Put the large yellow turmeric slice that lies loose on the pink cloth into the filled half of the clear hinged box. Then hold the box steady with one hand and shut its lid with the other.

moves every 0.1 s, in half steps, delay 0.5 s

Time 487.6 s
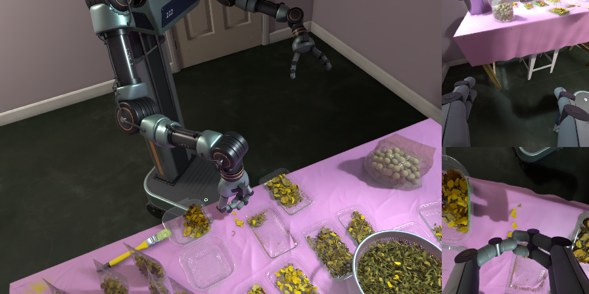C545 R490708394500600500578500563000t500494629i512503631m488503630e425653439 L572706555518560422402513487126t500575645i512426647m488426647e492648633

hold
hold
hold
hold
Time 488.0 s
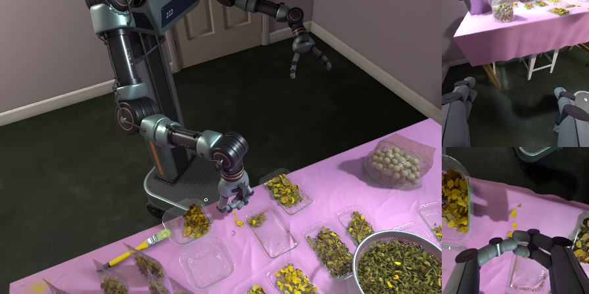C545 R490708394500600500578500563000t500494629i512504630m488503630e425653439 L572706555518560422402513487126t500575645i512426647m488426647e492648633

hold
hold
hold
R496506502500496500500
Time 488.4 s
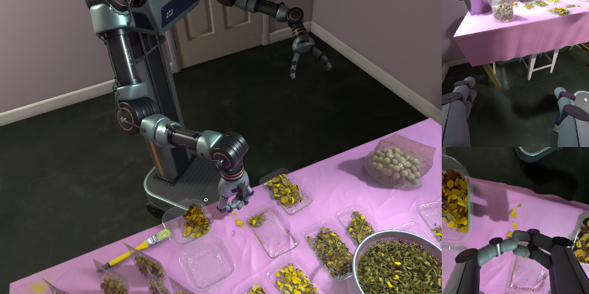C545 R490708394500600500578500563000t500495629i512504630m488503630e425653439 L572706555518560422402513487126t500575645i512426647m488426647e492648633

R494512505500490500500t500499500i500501500m500502500
R492516505500488498500t500493501i500508500m500508501
R492518505500488498500t500488501i500513500m500513501
R492518503500490500500t500488500i500512500m500513500
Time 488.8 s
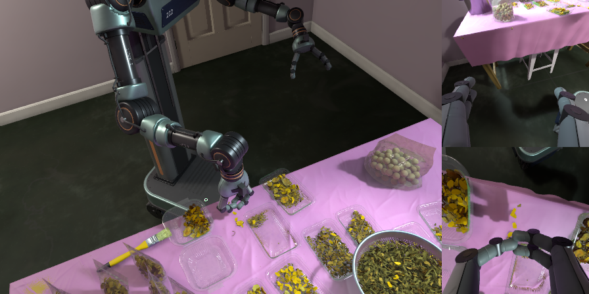C545 R490708394500600500578500563000t500495629i512504630m488503630e425653439 L572706555518560422402513487126t500575645i512426647m488426647e492648633

R494520503500492500500i500508500m500508500
R496520502500494500500m500504500
R498518502t500499500
R498518500
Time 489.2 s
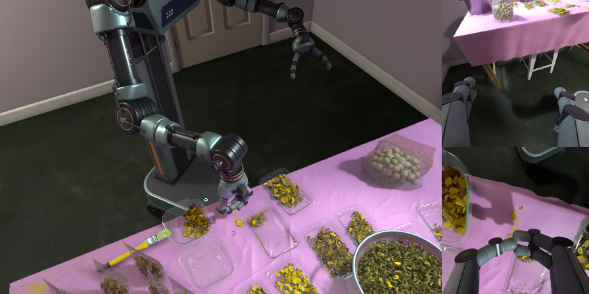C545 R490710395500600500574500567000t500493629i512506630m488505630e424654440 L572706555518560422402513487126t500575645i512426647m488426647e492648633

R498516500
R498514500
R500510500
hold
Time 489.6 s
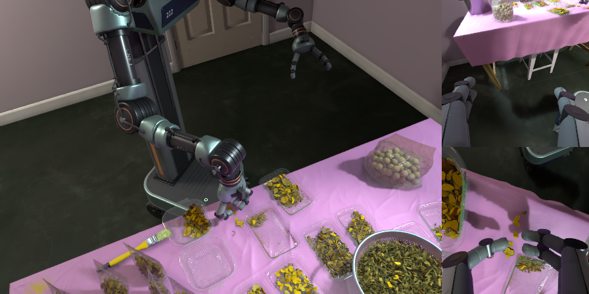C545 R489715396500600500570500572019t500481629i512517630m488517630e423654441 L572706555518560422402513487126t500575645i512426647m488426647e492648633

R498502502
hold
Ri500501501m500501501
Rt500500501
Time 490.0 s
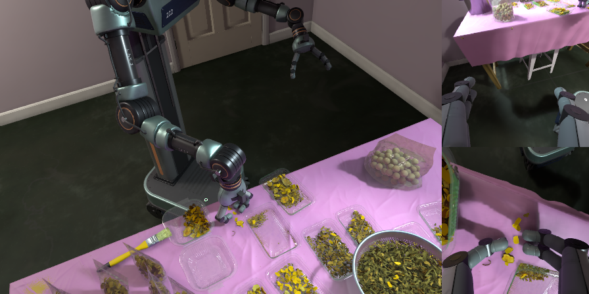C545 R489719396500600500570500572020t500481629i512518630m488518630e424655442 L572706555518560422402513487126t500575645i512426647m488426647e492648633

hold
hold
Ri500501501
hold
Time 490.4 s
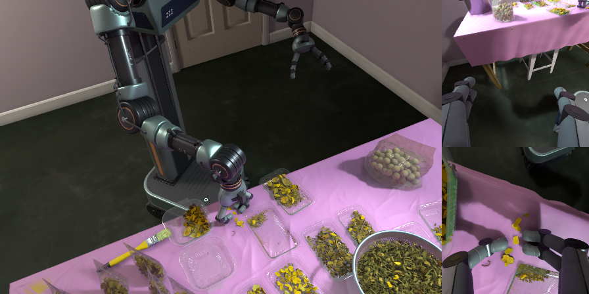C545 R489719396500600500570500572020t500481629i512518630m488517630e424655442 L572706555518560422402513487126t500575645i512426647m488426647e492648633

hold
hold
Rt500505501i500496501m500496501
Rt500505500
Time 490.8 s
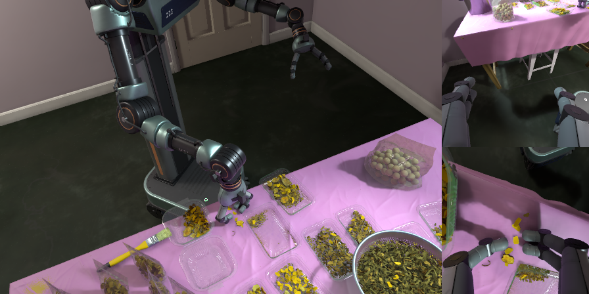C545 R489719396500600500570500572020t500481629i512518630m488518630e424655442 L572706555518560422402513487126t500575645i512426647m488426647e492648633

Ri500495500m500495500
Rt500503500i500495500m500495500
Rt500503500i500495500m500495500
Rt500503500i500495500m500495500
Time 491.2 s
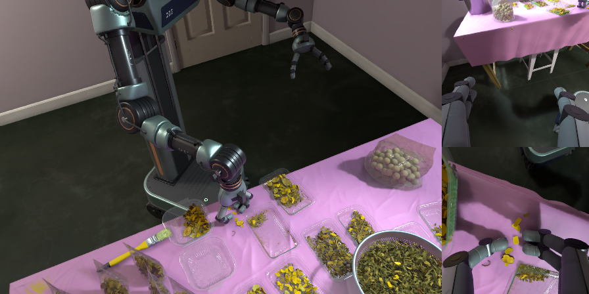C545 R489719396500600500570500572020t500481629i512518630m488518630e424655442 L572706555518560422402513487126t500575645i512426647m488426647e492648633

Rt500503500i500495500m500495500
Rt500503500i500495500m500495500
Rt500504500i500495500m500495500
Rt500504500i500496500m500495500
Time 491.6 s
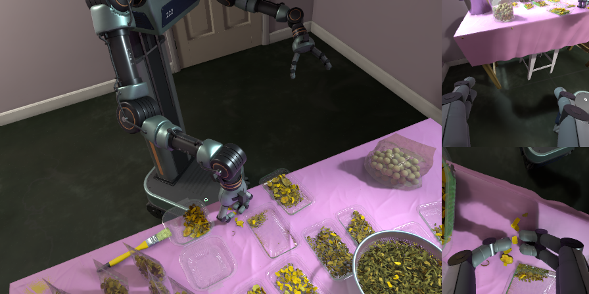C545 R489719396500600500570500572010t500486629i512513630m488513630e425655442 L572706555518560422402513487126t500575645i512426647m488426647e492648633

Rt500504500i500496500m500496500
Rt500504501i500496501m500496501
Rt500504501
Rt500504500m500498500
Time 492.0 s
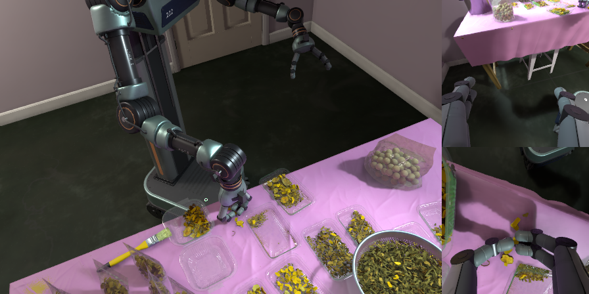C545 R489719396500600500570500572000t500490629i512507630m488507630e425655442 L572706555518560422402513487126t500575645i512426647m488426647e492648633

Rt500500499i500499499
Rt500502498i500497498m500497498
Rt500503498i500496498m500496498
hold
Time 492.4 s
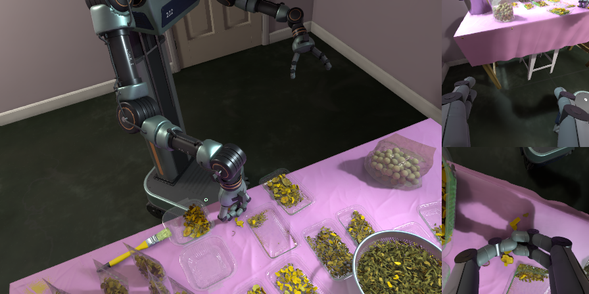C545 R489719396500600500570500572000t500494629i512502630m488502630e424655442 L572706555518560422402513487126t500575645i512426647m488426647e492648633

hold
hold
hold
hold
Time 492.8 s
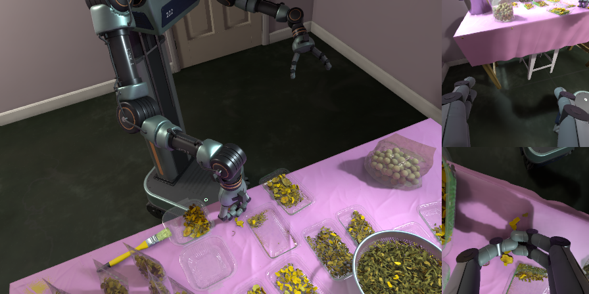C545 R489719396500600500570500572000t500495629i512501631m488501631e425655442 L572706555518560422402513487126t500575645i512426647m488426647e492648633

hold
hold
hold
hold
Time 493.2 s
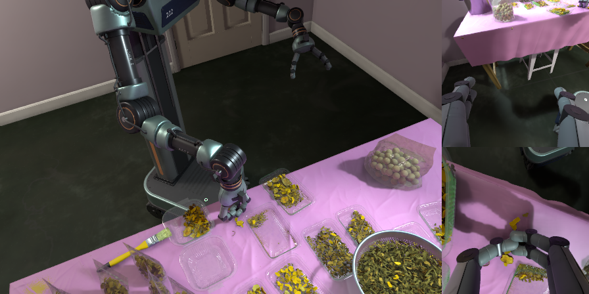C545 R489719396500600500570500572000t500496629i512500630m488500630e425655442 L572706555518560422402513487126t500575645i512426647m488426647e492648633

hold
hold
R496500500
R496496500
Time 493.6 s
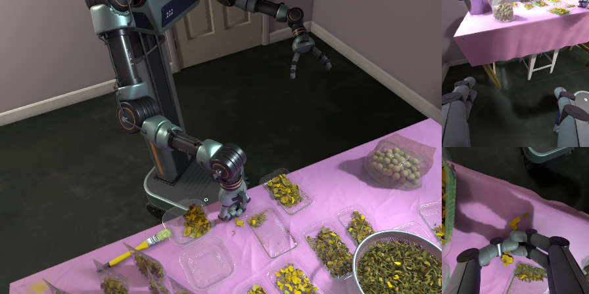C545 R489719396500600500570500572000t500496629i512500630m488500630e425655442 L572706555518560422402513487126t500575645i512426647m488426647e492648633

R496492500
R498486500
R498478500
R498474500
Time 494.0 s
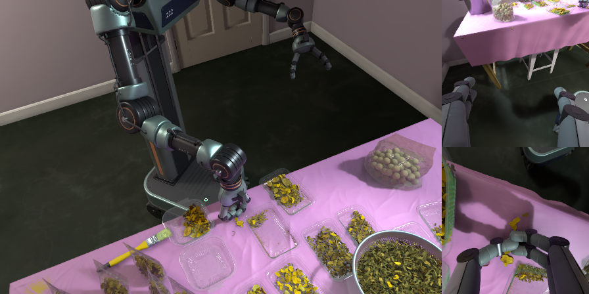C545 R489719396500600500570500572000t500496629i512500630m488500630e425655442 L572706555518560422402513487126t500575645i512426647m488426647e492648633

R498468500
R500464500t500499500i500504500m500504500
R500470500
R498478500i500503500
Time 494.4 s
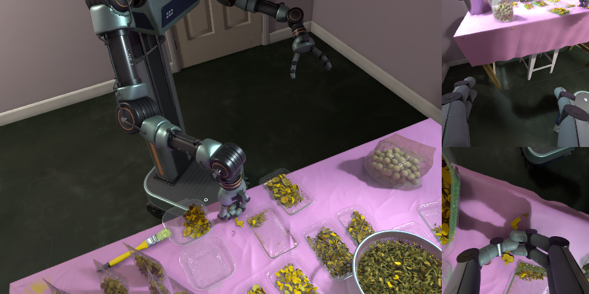C545 R489718396500600500570500572000t500496629i512500631m488500631e424655442 L572706555518560422402513487126t500575645i512426647m488426647e492648633

Rt500500501i500501500m500501500
Rt500499500m500501500
Rt500499500
hold
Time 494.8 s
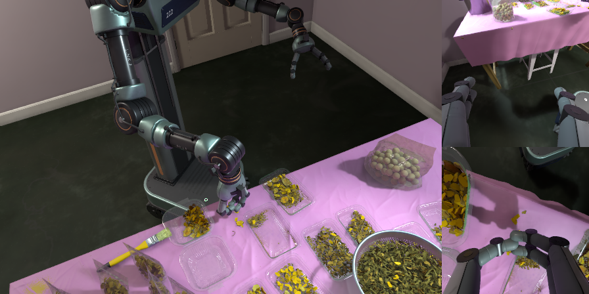C545 R489711396500600500570500572000t500496629i512501631m488501631e423654441 L572706555518560422402513487126t500575645i512426647m488426647e492648633

hold
hold
hold
hold
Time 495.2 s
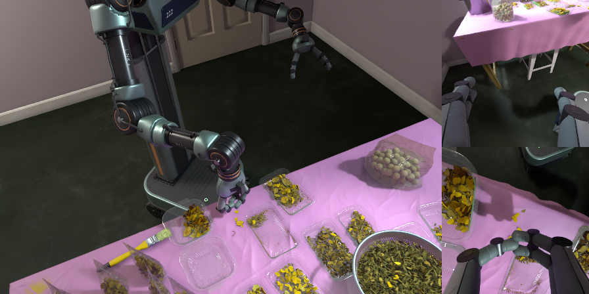C545 R488709396500600500570500572000t500496629i512503630m488503630e422654440 L572706555518560422402513487126t500575645i512426647m488426647e492648633

hold
Rm500502500
hold
hold
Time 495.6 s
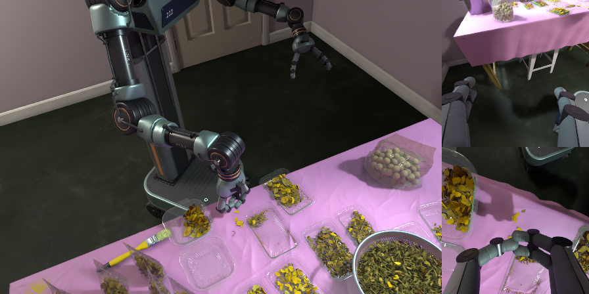C545 R489709396500600500570500572000t500496628i512503630m488503630e422654440 L572706555518560422402513487126t500575645i512426647m488426647e492648633

hold
hold
hold
hold
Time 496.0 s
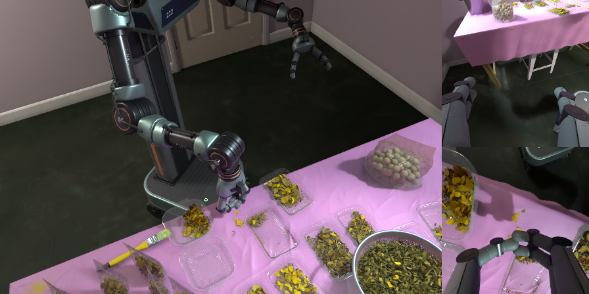C545 R489709396500600500570500572000t500496628i512503630m488503630e422654440 L572706555518560422402513487126t500575645i512426647m488426647e492648633

R500500502500506500500t500497500i500502500m500502500
R500502504500514500500t500491501i500509501m500508501
R500506504500522500500t500485503i500514501m500513501
R501508506500528500500t500487501i500513500m500512500
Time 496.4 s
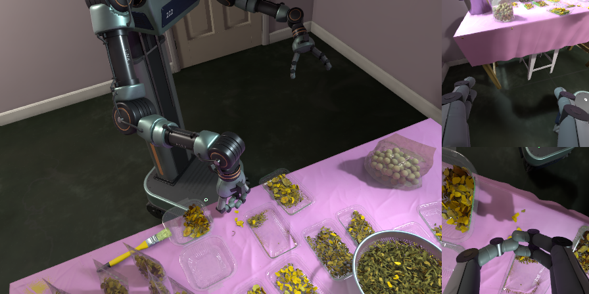C545 R489709396500600500570500572000t500496628i512503630m488504630e422654440 L572706555518560422402513487126t500575645i512426647m488426647e492648633

R503510506500530500500m500508500
R503510506500530500500t500497499i500504500
R503508506500530500500
R501508506500528500500
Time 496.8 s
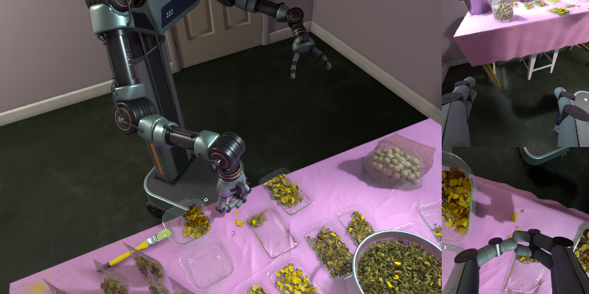C545 R489709396500600500573500568000t500492628i512506630m488507630e423654440 L572706555518560422402513487126t500575645i512426647m488426647e492648633

R500506504498520500500t500501500
R498502504498512500500m500499500
R498500502500506498500
hold
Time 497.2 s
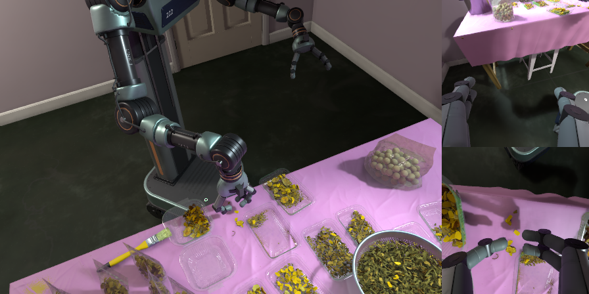C545 R490712397500600500586500551021t500480629i512518630m488518630e424655442 L572706555518560422402513487126t500575645i512426647m488426647e492648633

hold
hold
hold
hold
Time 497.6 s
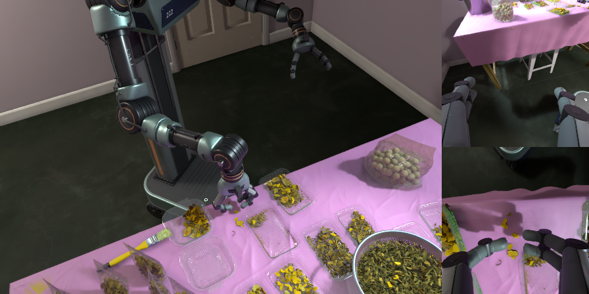C545 R490713398500600500593501537021t500480629i512518631m488519631e424655443 L572706555518560422402513487126t500575645i512426647m488426647e492648633

hold
hold
hold
hold
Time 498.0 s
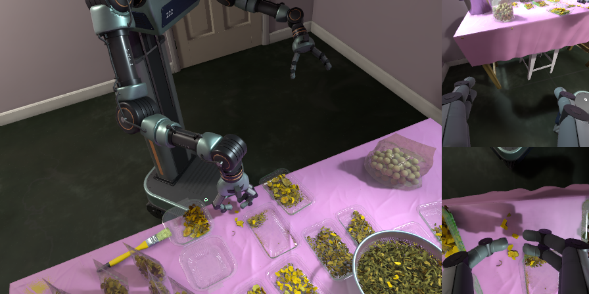C545 R490713398500600500593500536021t500481629i512518631m488518630e424655443 L572706555518560422402513487126t500575645i512426647m488426647e492648633

hold
hold
hold
hold
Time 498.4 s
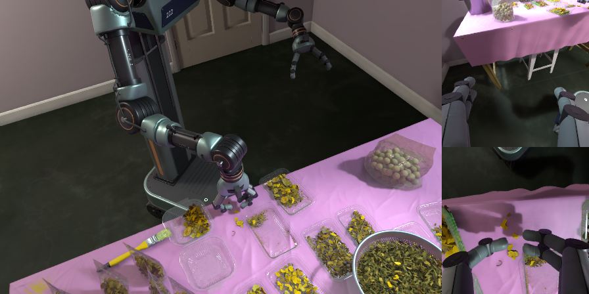C545 R490713398500600500593500536021t500481629i512518631m488518630e424655443 L572706555518560422402513487126t500575645i512426647m488426647e492648633

hold
R498508502500504500500
R498518504500506500500
R498522504
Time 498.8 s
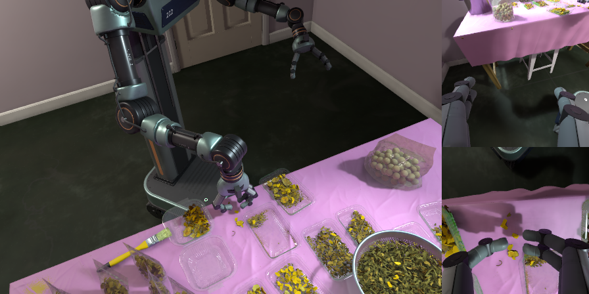C545 R490713398500600500593500536021t500481629i512518631m488518630e424655443 L572706555518560422402513487126t500575645i512426647m488426647e492648633

R498520502500504500500
R498516500
R498510500
hold
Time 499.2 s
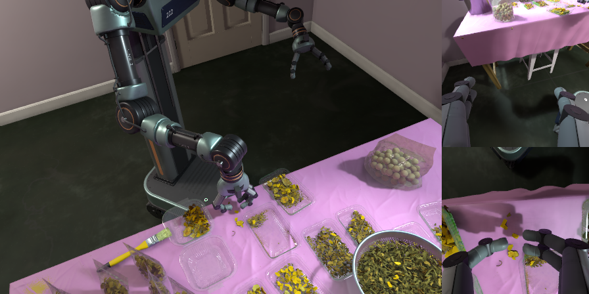C545 R490714398500600500594500535021t500481629i512518631m488518630e424655443 L572706555518560422402513487126t500575645i512426647m488426647e492648633

hold
Ri500500501
hold
hold
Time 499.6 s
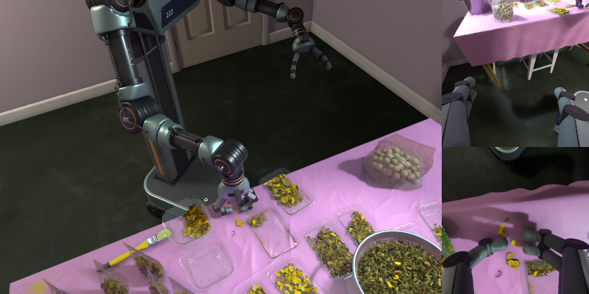C545 R490719399500600500595500532021t500481629i512518631m488518630e425656444 L572706555518560422402513487126t500575645i512426647m488426647e492648633

hold
hold
hold
hold
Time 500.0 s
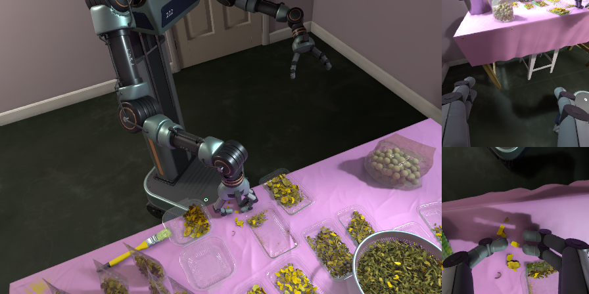C545 R490719399500600500595500532020t500481629i512518630m488518630e425656444 L572706555518560422402513487126t500575645i512426647m488426647e492648633

Rt500505500i500495500m500495500
hold
Ri500495500m500495500
Rt500503500i500495500m500495500
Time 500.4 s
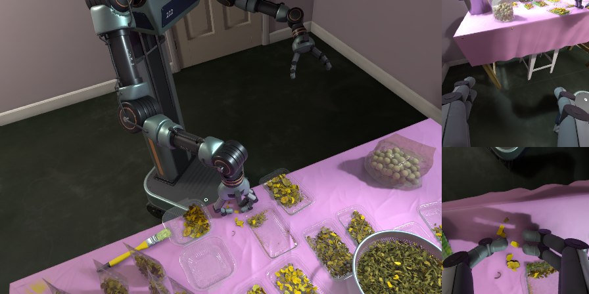C545 R490719399500600500595500532020t500481629i512518630m488518630e425656444 L572706555518560422402513487126t500575645i512426647m488426647e492648633

Rt500503500i500495500m500495500
Rt500503500i500495500m500495500
Rt500504500i500495500m500495500
Rt500504500i500495500m500495500
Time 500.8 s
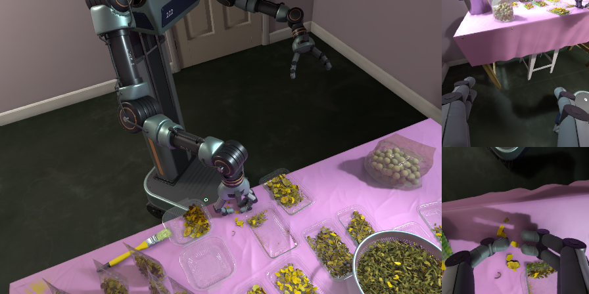C545 R490719399500600500595500532014t500484629i512515630m488514630e425656444 L572706555518560422402513487126t500575645i512426647m488426647e492648633

Rt500504500i500495500m500495500
Rt500504500i500495500m500495500
Rt500504500i500495500m500495500
Rt500504500
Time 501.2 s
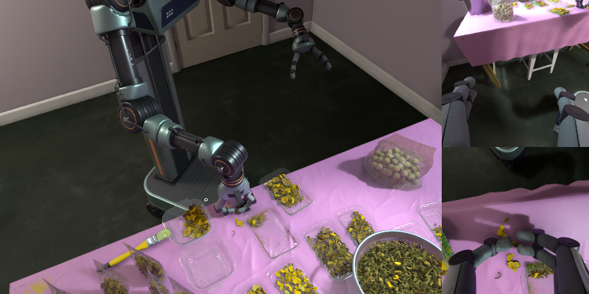C545 R490719399500600500595500532005t500487629i512509630m488509630e425656444 L572706555518560422402513487126t500575645i512426647m488426647e492648633

Rt500505500
hold
Rt500505500
Rt500501499i500498499m500498499
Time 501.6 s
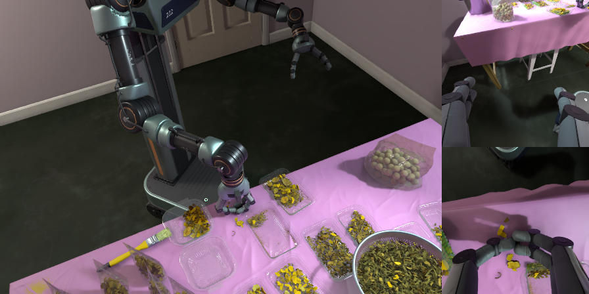C545 R490719399500600500595500532000t500491630i512504630m488504630e425656444 L572706555518560422402513487126t500575645i512426647m488426647e492648633

Rt500502497i500496498m500496498
hold
hold
hold
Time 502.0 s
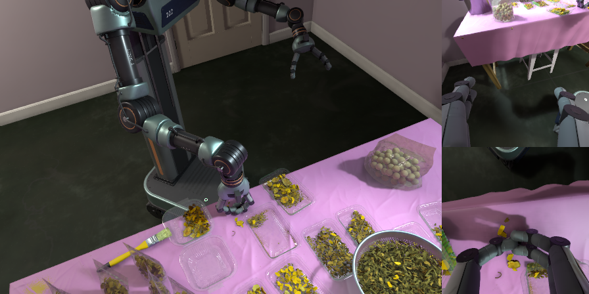C545 R490719399500600500595500532000t500495630i512501631m488501631e425656444 L572706555518560422402513487126t500575645i512426647m488426647e492648633

hold
hold
Rt500502500
hold
